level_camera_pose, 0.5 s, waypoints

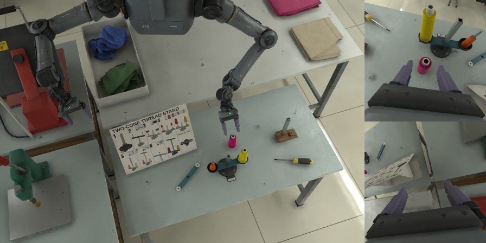R -575 1556 936, 27 94 -19, -95 23 -21, 94. L 190 1779 969, 20 73 -65, -96 0 -29, 62. Base. Camera 1899, -4 86 50, 100 4 0
R356889484527594481405523479094 L548945492520573435404500471062 B500500500

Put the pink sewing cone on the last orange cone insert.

L550957485
